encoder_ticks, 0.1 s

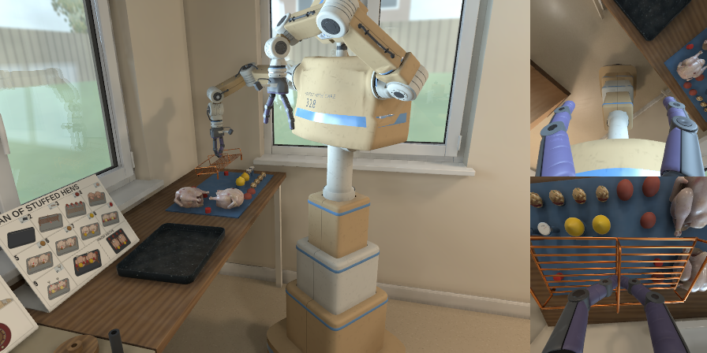R joints 17 95 -46 79 -62 10 46, 200 -664 193, 0 1 -100, 84 55 0, 0, tips 0 -6 146, 0 4 146. L joints 132 -11 -96 90 -74 40 -75, 284 -20 453, 0 0 -100, 0 -100 0, 126, tips 0 75 146, 0 -74 147. Torso joints 668. Base. Camera 977 942 659, -52 -79 -32, -83 56 -3
2241,3123,1521,2948,1344,2157,2569,0,0,-6,146,0,4,146,3545,1925,957,3076,1205,2508,1194,126,0,75,146,0,-74,147,668,0,0,2048

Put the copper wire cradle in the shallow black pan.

2241,3125,1521,2949,1343,2158,2569,0,0,-2,144,0,-3,143,3545,1924,957,3076,1205,2508,1195,126,0,75,146,0,-74,147,668,23,27,2055
